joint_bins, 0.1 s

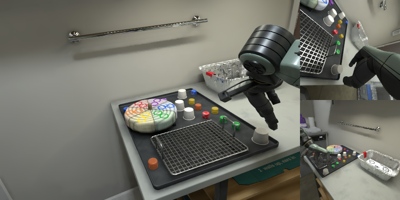R joints -54 -14 126 -46 -104 35, 353 125 87, -3 -43 -90, 100 -8 0, 26, tips 20 25 148, 20 87 150, 8 52 90, -13 48 80. Torso joints 701. Camera -122 405 386, 91 7 -41, 3 -99 -10

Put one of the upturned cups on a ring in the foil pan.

128 129 121 129 132 132 57 128 128 128 128 128 128 128 128 128 128 128 128 128
